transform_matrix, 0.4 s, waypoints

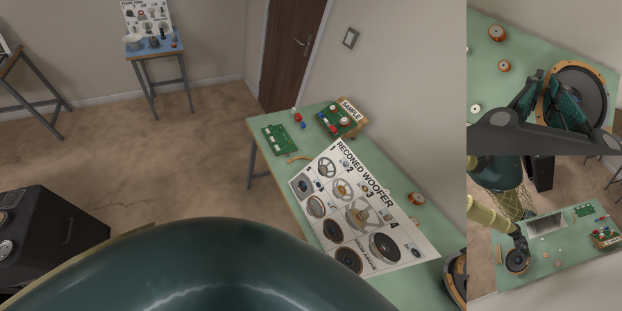R 601 -517 163, 43 -30 -85, -57 -82 0, 13. Base. Camera 112 38 806, 51 32 -80, 53 -85 0
matrix: 0.697 -0.572 0.432 0.601 -0.486 -0.820 -0.302 -0.517 0.527 0.001 -0.850 0.163; gripper: 0.013
base: 0.000 0.000 0.000

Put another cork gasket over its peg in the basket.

matrix: 0.697 -0.576 0.428 0.595 -0.487 -0.817 -0.308 -0.524 0.527 0.006 -0.850 0.144; gripper: 0.007
